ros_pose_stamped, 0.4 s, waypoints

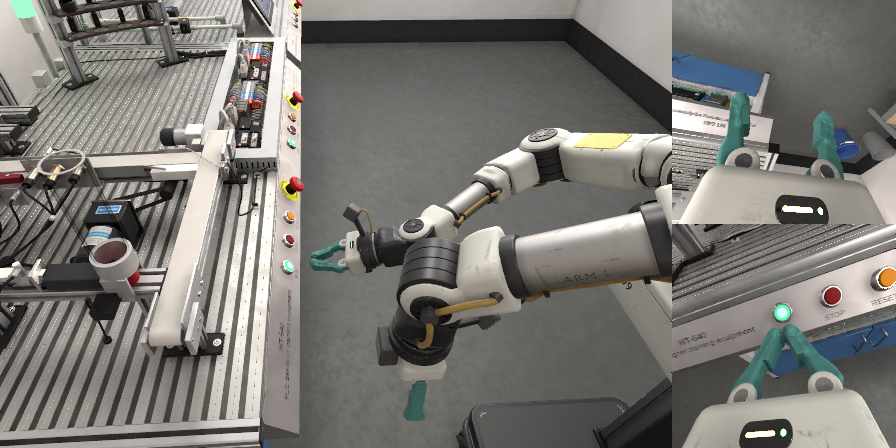R 615 -277 774, 93 -9 -35, -10 -99 0, 0. L 506 11 880, 0 0 -100, 0 100 0, 72. Camera 616 247 1384, -5 -71 -70, -100 6 1
right_pose: {position: {x: 0.6145, y: -0.2770, z: 0.7735}, orientation: {x: 0.819, y: -0.042, z: 0.571, w: 0.028}}
right_gripper: {position: 0.0000}
left_pose: {position: {x: 0.5059, y: 0.0108, z: 0.8802}, orientation: {x: 0.000, y: -1.000, z: -0.001, w: 0.001}}
left_gripper: {position: 0.0720}

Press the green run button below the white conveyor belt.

right_pose: {position: {x: 0.6489, y: -0.2783, z: 0.7741}, orientation: {x: 0.819, y: -0.042, z: 0.571, w: 0.028}}
right_gripper: {position: 0.0002}
left_pose: {position: {x: 0.5059, y: 0.0108, z: 0.8801}, orientation: {x: 0.000, y: -1.000, z: 0.000, w: 0.000}}
